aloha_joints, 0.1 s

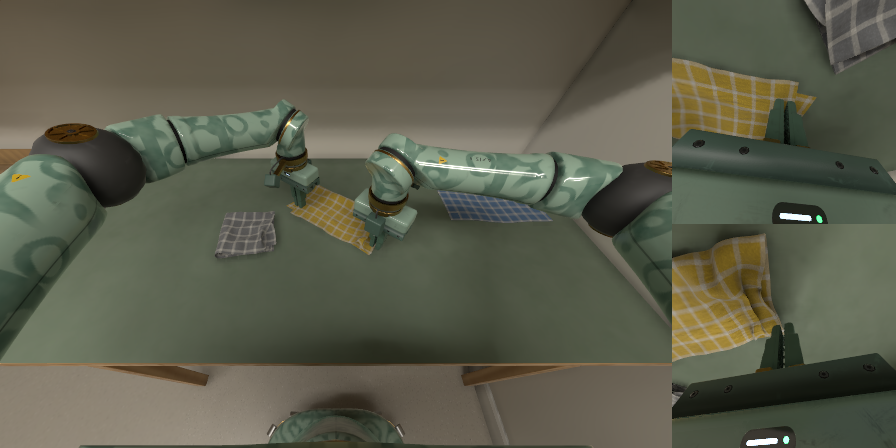R joints 95 28 -91 103 -131 105 78, 489 -92 836, -1 0 -100, -59 -81 0, 4. L joints 103 13 -103 60 -111 94 -17, 626 97 829, 0 0 -100, 58 81 0, 3. Torso joints 225. Base. Head 0 50. Camera 194 0 1254, 64 0 -77, 0 -100 0
[1.794, 0.224, -1.803, 1.052, -1.944, 1.633, -0.298, 0.03, 1.665, 0.492, -1.587, 1.798, -2.280, 1.839, 1.362, 0.04, 0.225, 0.000, 0.000, 0.000, 0.000, 0.874]

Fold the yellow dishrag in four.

[1.789, 0.224, -1.804, 1.049, -1.944, 1.629, -0.299, 0.06, 1.657, 0.486, -1.590, 1.789, -2.285, 1.832, 1.363, 0.06, 0.225, 0.000, 0.000, 0.000, 0.001, 0.874]
